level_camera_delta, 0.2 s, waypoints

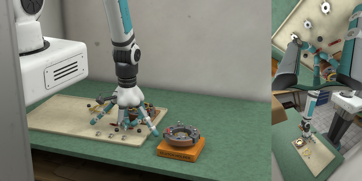R -39 656 1343, 0 100 0, 41 0 91, 17, tips 0 -16 132, 113 -37 129, 10 13 133, -10 13 133, -112 -36 130. Base. Camera 667, -1 37 93, 100 2 0

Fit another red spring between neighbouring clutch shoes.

R500505500500500500500t500501500i500500500m500500500r500500500l499500498
